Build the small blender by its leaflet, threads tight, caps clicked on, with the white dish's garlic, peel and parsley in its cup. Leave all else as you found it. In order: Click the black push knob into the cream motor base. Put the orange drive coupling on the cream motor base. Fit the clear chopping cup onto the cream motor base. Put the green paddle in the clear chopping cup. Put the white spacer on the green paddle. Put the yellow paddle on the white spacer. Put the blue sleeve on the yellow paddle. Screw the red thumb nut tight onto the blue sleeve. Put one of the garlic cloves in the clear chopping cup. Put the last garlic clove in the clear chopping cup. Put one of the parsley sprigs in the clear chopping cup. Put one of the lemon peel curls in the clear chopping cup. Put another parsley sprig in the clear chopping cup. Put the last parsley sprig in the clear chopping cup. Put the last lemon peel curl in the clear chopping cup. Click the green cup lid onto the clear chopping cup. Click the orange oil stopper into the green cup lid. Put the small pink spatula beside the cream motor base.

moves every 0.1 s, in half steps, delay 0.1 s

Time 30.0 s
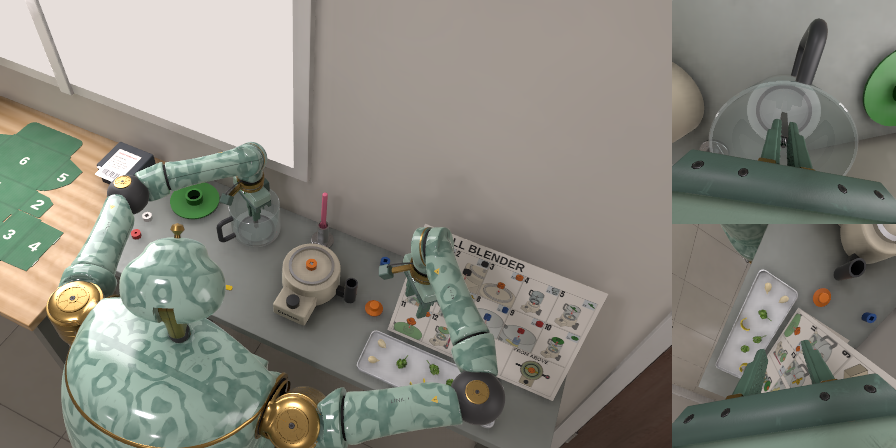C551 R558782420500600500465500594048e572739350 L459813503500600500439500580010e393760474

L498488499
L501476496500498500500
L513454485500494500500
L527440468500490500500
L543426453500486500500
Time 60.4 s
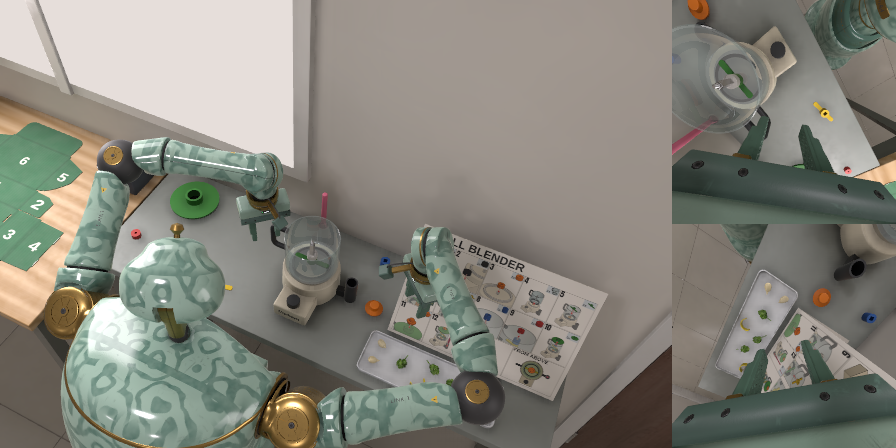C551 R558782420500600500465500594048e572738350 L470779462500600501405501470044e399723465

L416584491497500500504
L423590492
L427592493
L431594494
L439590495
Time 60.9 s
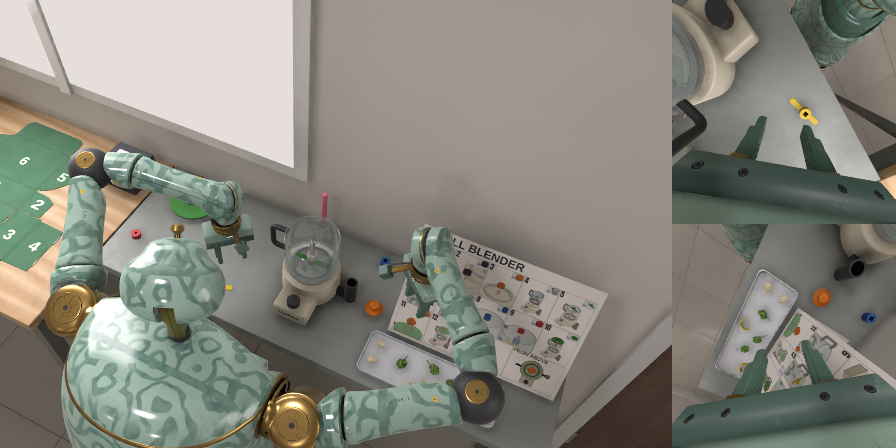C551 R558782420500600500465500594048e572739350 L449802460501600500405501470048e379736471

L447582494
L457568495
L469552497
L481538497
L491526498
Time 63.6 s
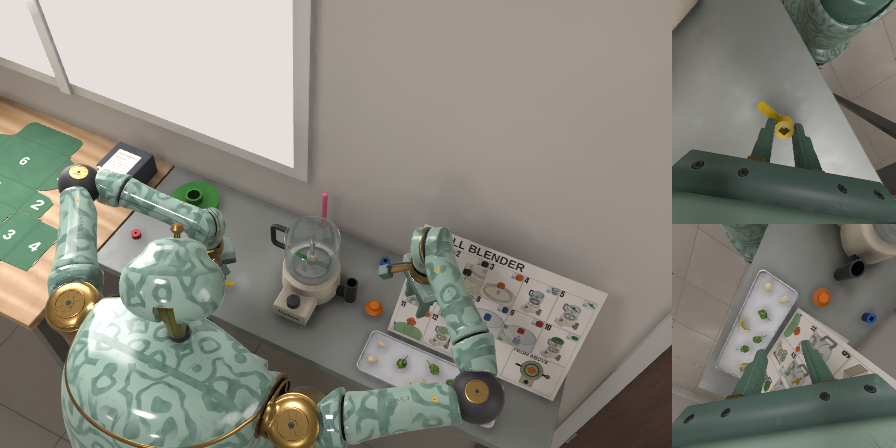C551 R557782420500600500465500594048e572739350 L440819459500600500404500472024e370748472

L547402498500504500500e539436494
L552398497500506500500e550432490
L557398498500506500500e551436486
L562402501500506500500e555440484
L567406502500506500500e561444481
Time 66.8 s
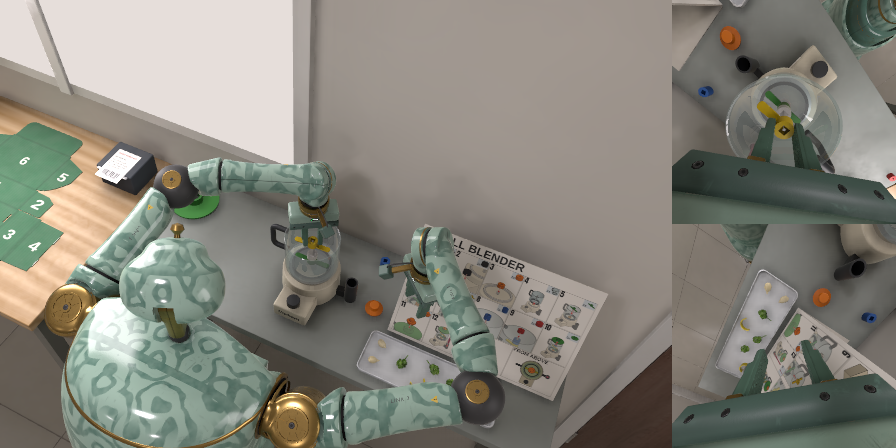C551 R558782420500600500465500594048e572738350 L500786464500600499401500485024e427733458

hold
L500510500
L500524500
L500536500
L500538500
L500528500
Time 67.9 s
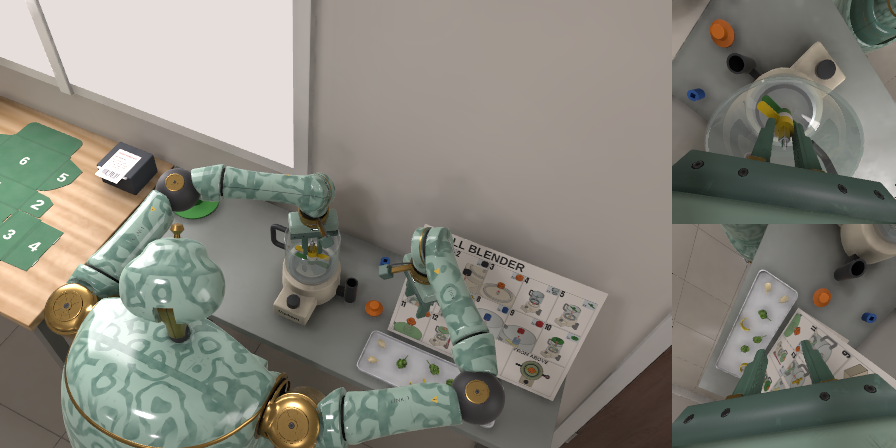C551 R558782420500600500465500594048e572738350 L500795464500600499401500485024e427738460

hold
L500500500500500500500
L498498499
R498502506 L498490499
R494508516 L498476499
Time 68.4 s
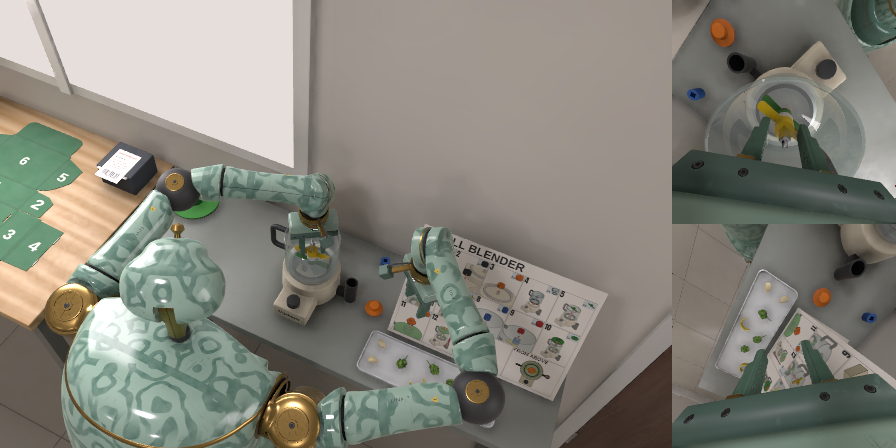C551 R558783420500600500465500594048e572738350 L500795464500600499401500484038e427737460

R490516533 L498458499
R486526554 L498440499
R480534573 L490432505500498500500
R477540588 L474436515500494500500
R474544596503502500500 L447446528500490500500
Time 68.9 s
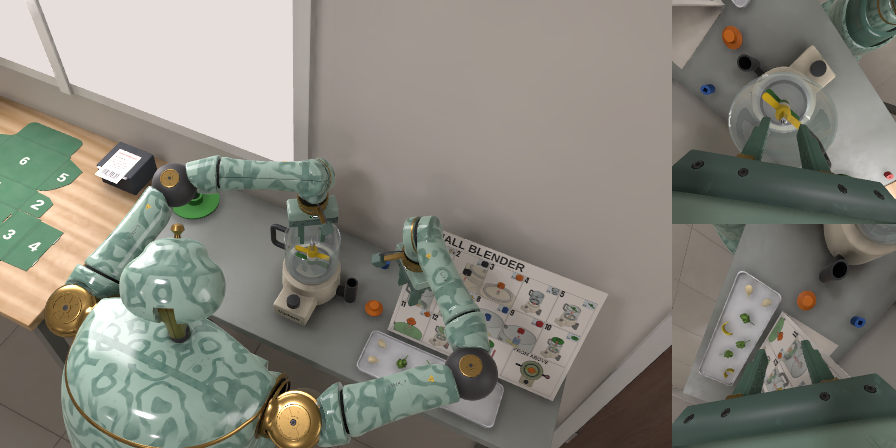C551 R554790435500600499465501594048e570739365 L498781465500600500402500482038e425730458

R473548600 L419456539500488500500
R477550598 L397474547500486500504
R484552596 L383498548500486500500
R491558594 L380522545499486502500
R498564592 L383540539500486503500
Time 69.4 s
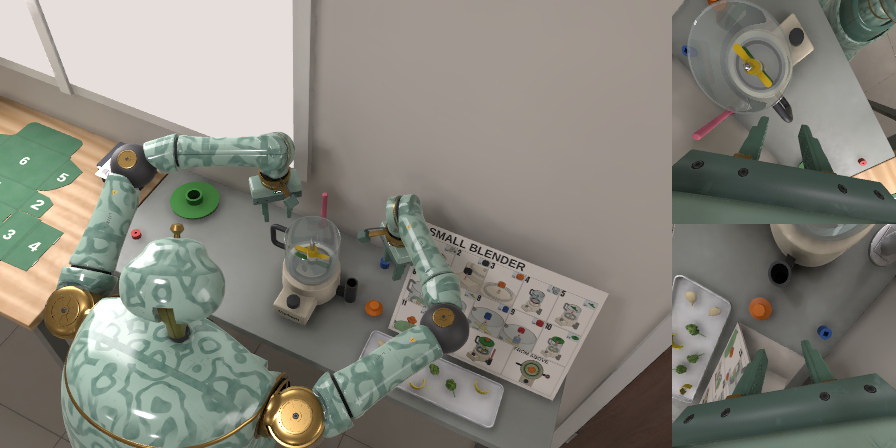C551 R548802458500600499466500594048e563743385 L475776475501600500404501472042e406725464

R500562584 L388556536500484503506e391534526
R500558571 L391566533499484502500e397548523
R500550552 L397570528499486502500
R501542535 L408570524500486500500
R502532520 L423564519500486500500
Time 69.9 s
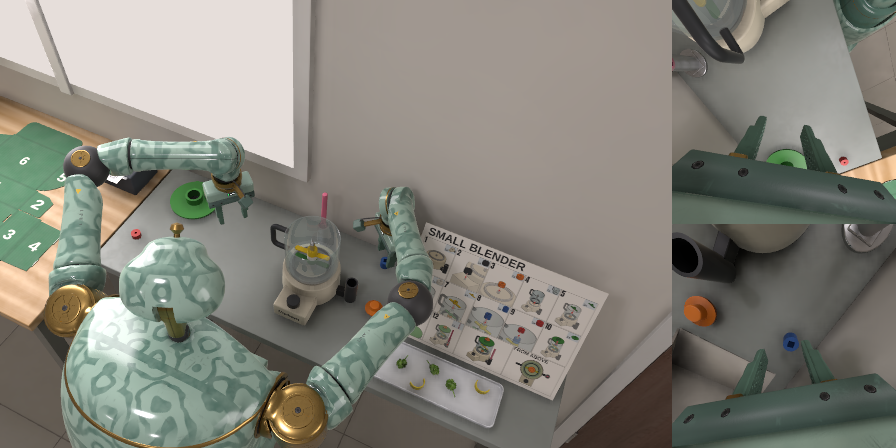C551 R548817476499600500466500594048e550753403 L447791484500600500408500460048e378734470

R501522508 L439552513500488500500
R502514501501502498500 L455536509502490501500
L471522507502492501500
R501502498 L485512503499494502500
hold
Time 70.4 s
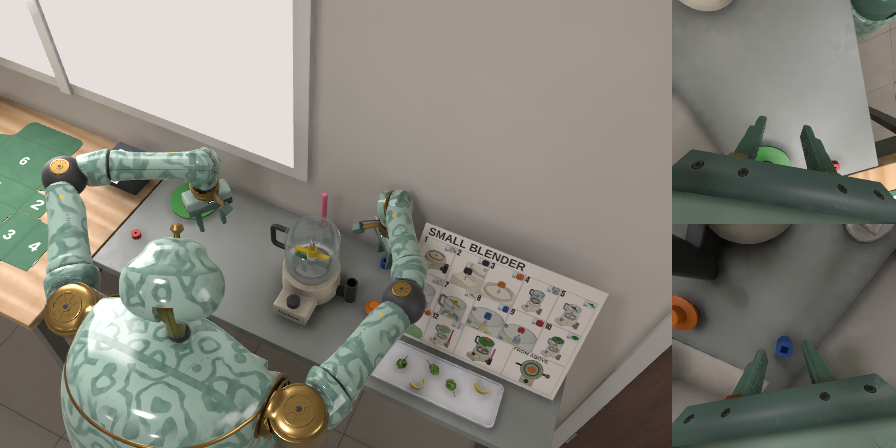C551 R548821478500600500467500594048e547757406 L434802487500600501413500451048e364741469

L497500500500498500500
hold
hold
hold
L501498498
R500498497
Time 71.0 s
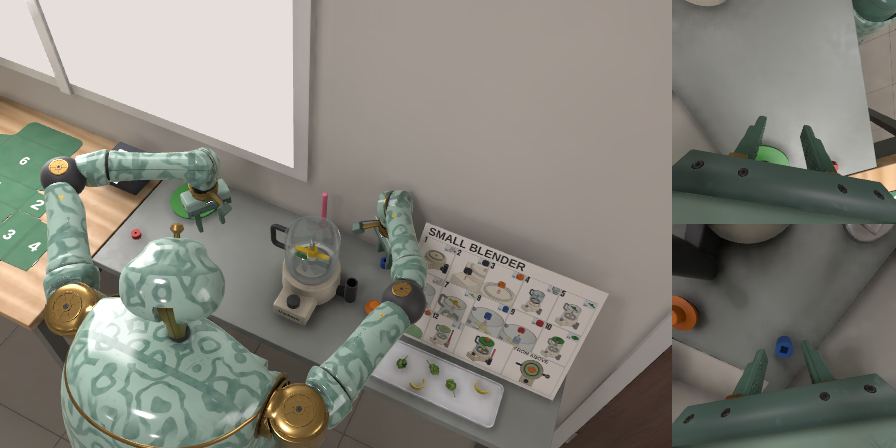C551 R548821478500600500467500594048e547757406 L434802487500600500413500450048e363742469

L501498498
hold
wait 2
R501508498
R503520500
R503524500
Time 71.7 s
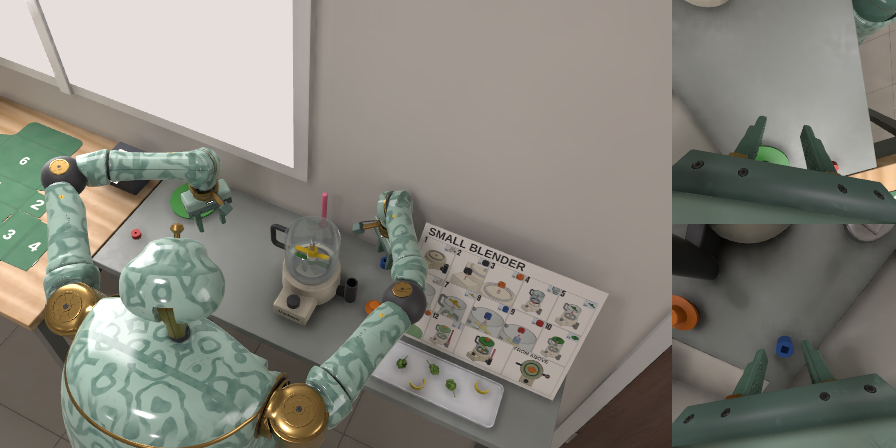C551 R548822478500600500467500594048e547757406 L434802487500600500413500450048e364742469

R502518501500500500460
R500508500500500500460
R498502499500500500467
hold
R498498499
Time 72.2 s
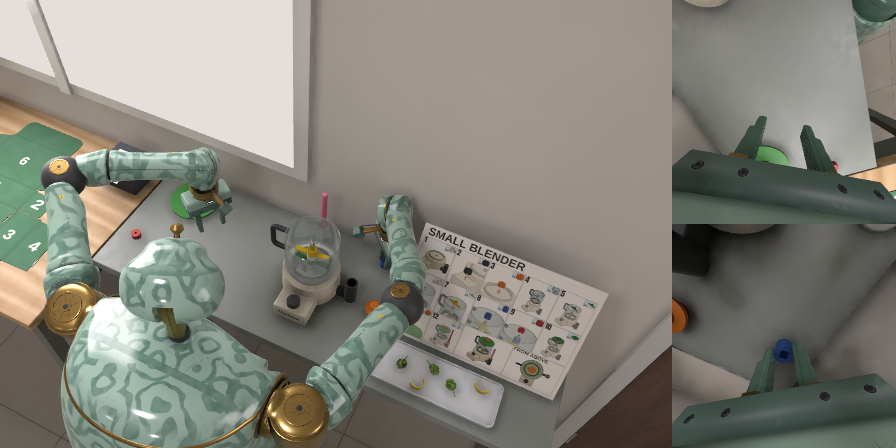C551 R548826478500600500467500594024e546759406 L434802487500600500413500450048e364742469

R498488499
R498472499
R492448494500502500500
R483428489500504500500
R473406482500504500500
R463390479500506500500
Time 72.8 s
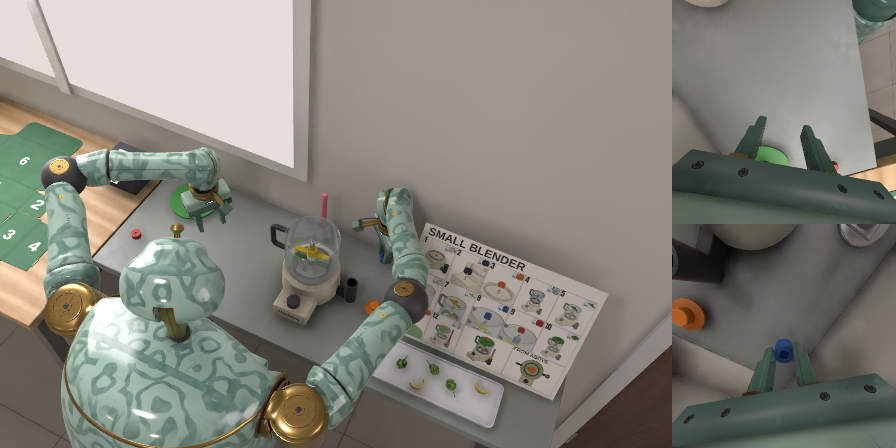C551 R547816477500600500468500595024e548754405 L434802487500600500413500450048e364742469

R453382475500506500500
R445384475499506502500
R435390474499508502500
R425396473499510502500
R413408473499510502500
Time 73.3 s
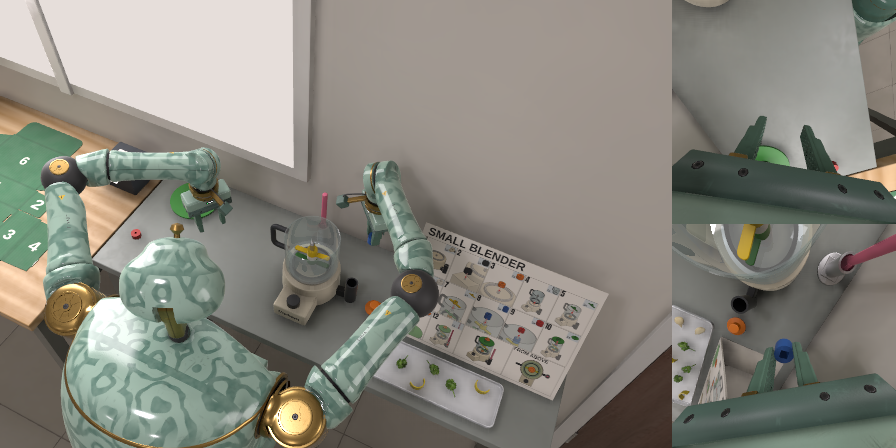C551 R535788471500600501473499596024e549737400 L434802487500600500413500450048e364742469

R403424472499512502500
R396450474499512502500
R398474478500512500500
R412490483500512500500
R429498487500510503500
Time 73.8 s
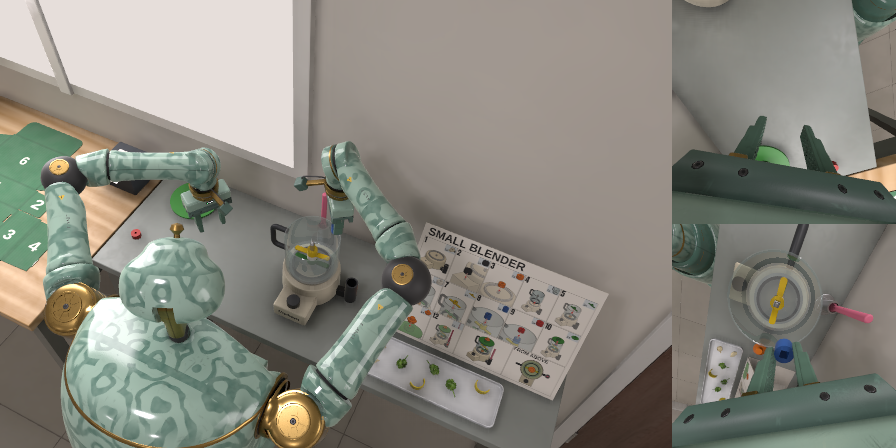C551 R508772464501600500485500599024e542726401 L434802487500600500413500450048e364742469

R452500491500508503500
R471502494
R487500497500502500500
R494500498
hold
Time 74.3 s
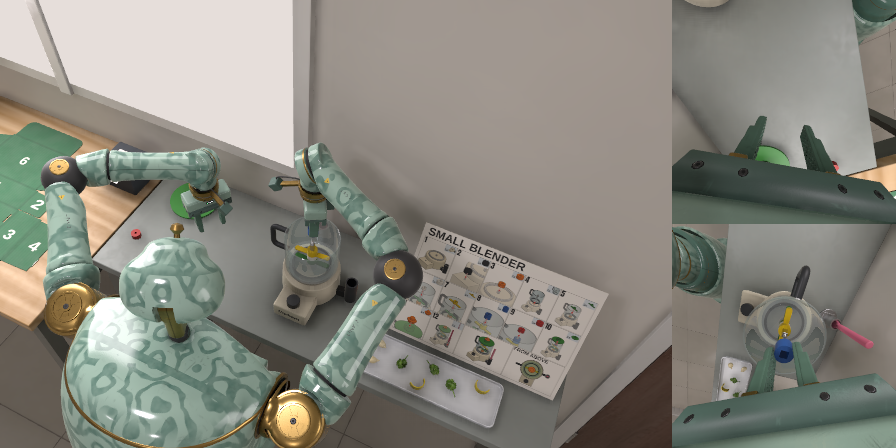C551 R499772462500600500490500599024e540726403 L434802487500600500413500450048e364742469

hold
hold
R500510500
R500522500
R500536500500498500500
R499544502e508532512
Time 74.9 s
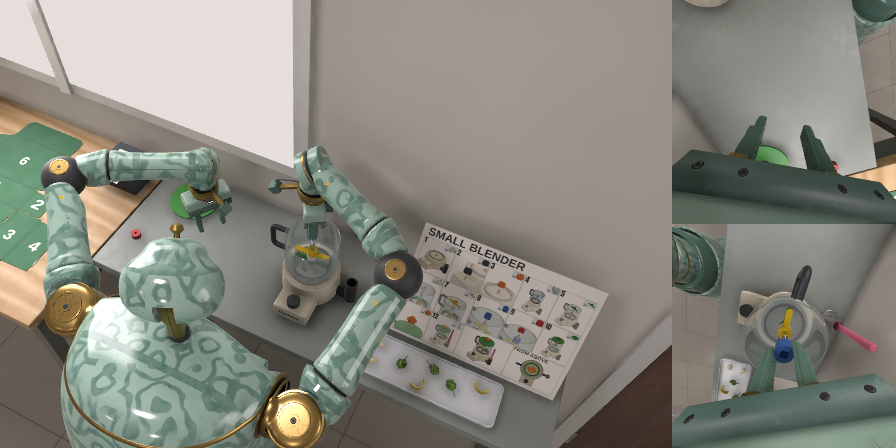C551 R499775462500600500490500599024e540727403 L434802487500600500413500450048e364742469

R500542500
R500532500
R500520500500500500500
R498514499
hold
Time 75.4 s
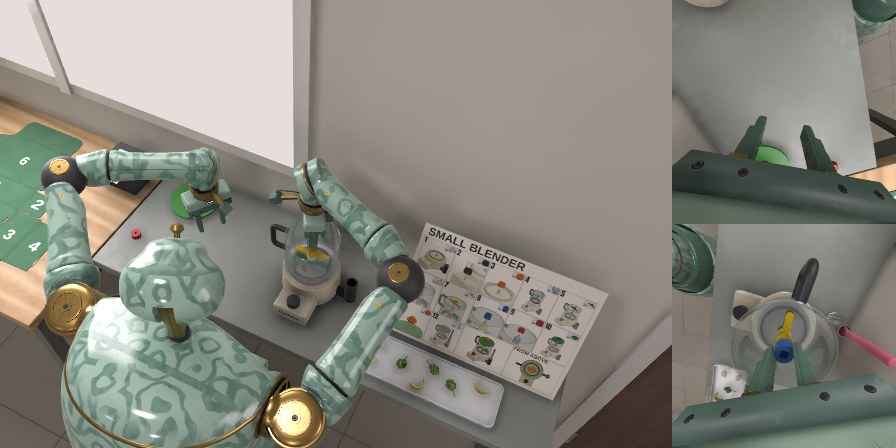C551 R499783463500600500489500599024e542734404 L434802487500600500413500450048e364742469

hold
hold
hold
R498506499
R498512499
R498516499
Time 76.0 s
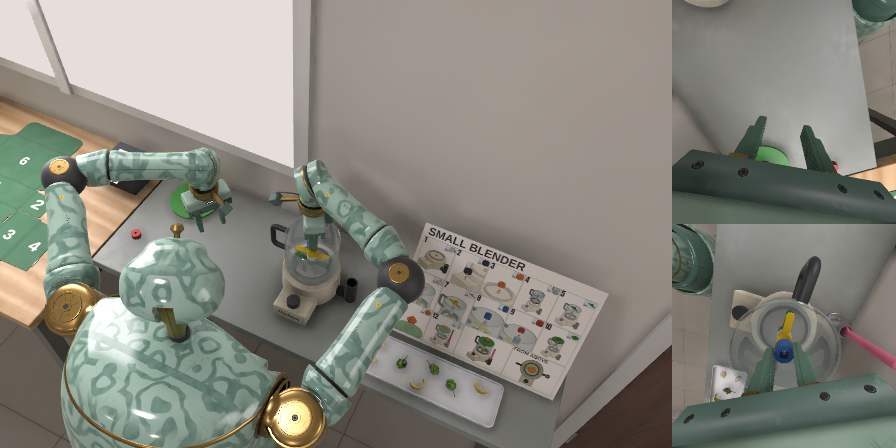C551 R499785462500600500489500599024e542734405 L434802487500600500413500450048e364742469

R498516499
R498514499
R498510499
hold
hold
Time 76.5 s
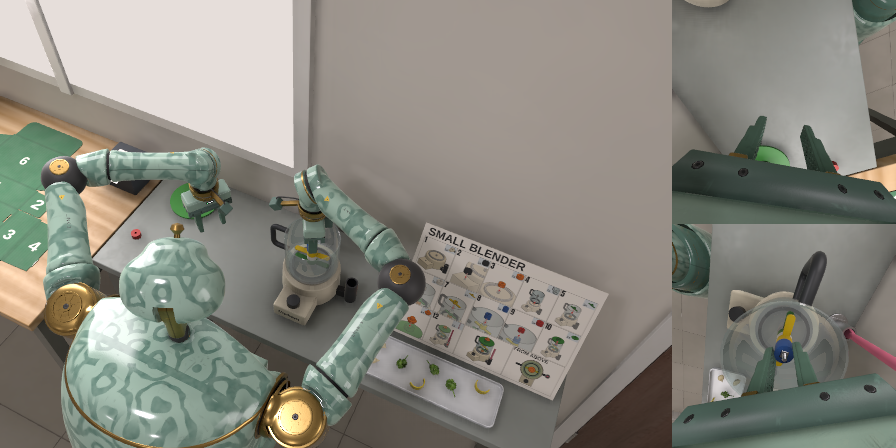C551 R499789462500600500489500599024e543736405 L434802487500600500413500450048e364742469

R498500499500500500514
hold
hold
hold
R500496500 L498500499
R500486500 L487502500
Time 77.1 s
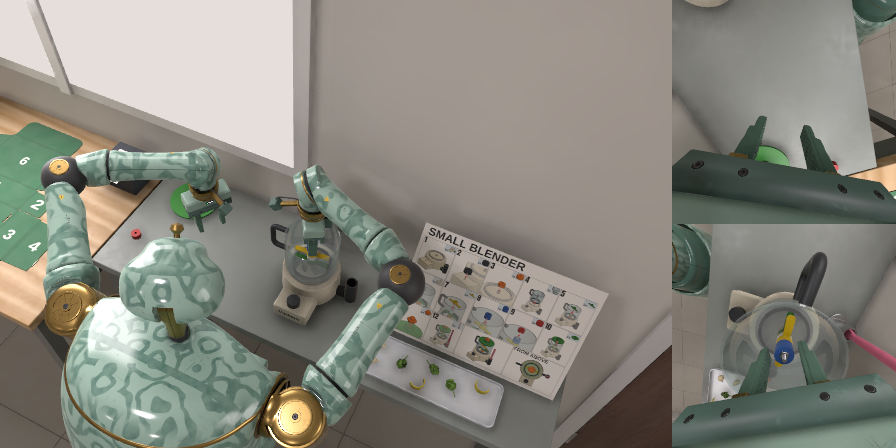C551 R499789462500600500489500599038e543737405 L434802487500600500413500450048e364742469

R501470498 L473506504
R502452494 L448510508
R509440487500502500500 L427516512
R522442468500504500500 L408520516
R538454449500506500500 L396524517
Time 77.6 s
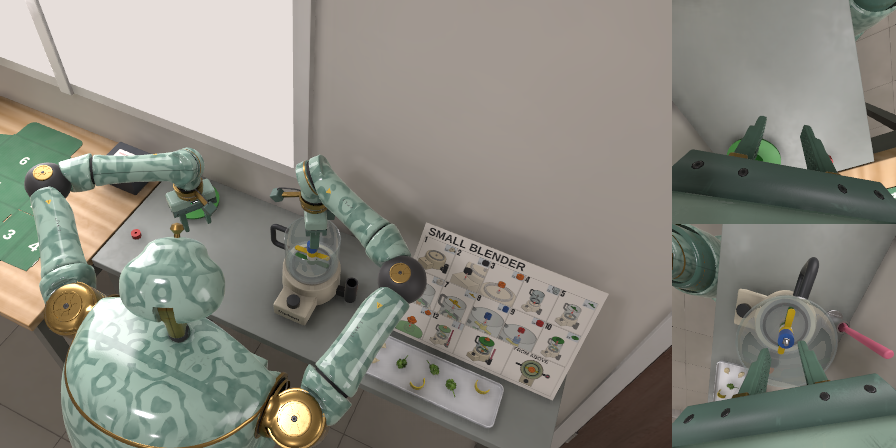C551 R501777460500600500490500600038e544730401 L419806489500600500413500450048e351746464

R555476426500506500500 L392526519
R564498413500506500500 L391528520
R565520408 L392532519502500501500
R563534407497504500507 L395534518
R561544410497506500500 L404536518
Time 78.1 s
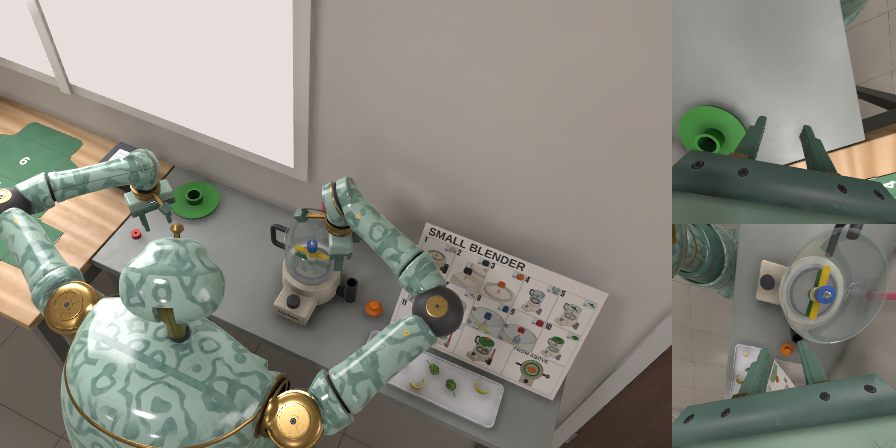C551 R517778439500600501494499600045e561731381 L391814494500600500413500450048e332754452

R560552411498506499500 L419536515
R558558413498506499500 L444536510
R557560415 L466532506
R553562419499504502500 L483526504
R548560425500506500500 L494520500
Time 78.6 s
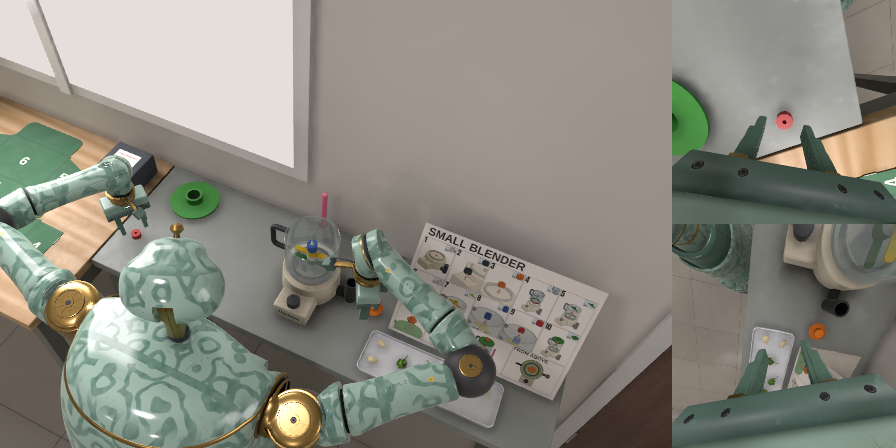C551 R531791419500600500499500600045e571740362 L377822496500600500413500450048e326758446

R540552437498506499500 L500512500
R533540449498504499500
R523526467498504499500
R514516478
hold
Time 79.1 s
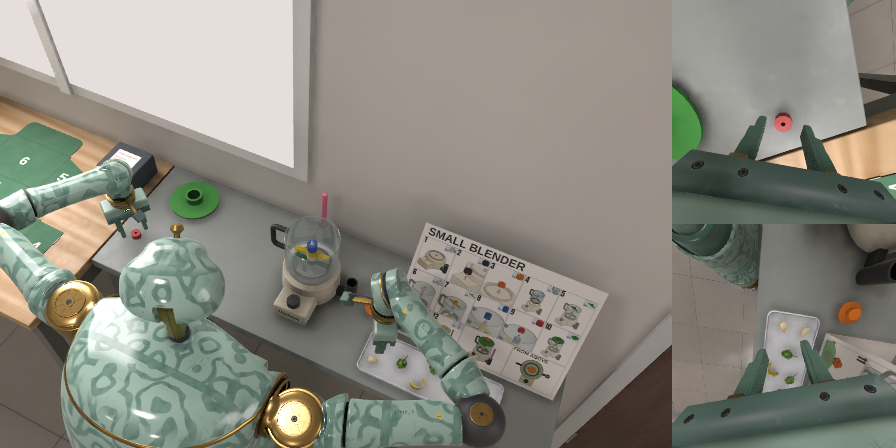C551 R539802407500600500503500600045e574749344 L377824496500600500413500450048e326758446

hold
hold
L500510500
L502520501498500499500
L502524501
L500518500500500500460
